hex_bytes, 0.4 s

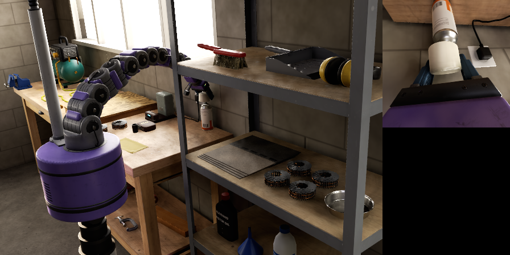R 33 643 2263, 38 81 45, -77 0 64, 62. Base. Camera 836, -3 34 94, 100 8 0

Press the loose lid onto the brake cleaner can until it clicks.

85C85795280A6EC7F870C800800800
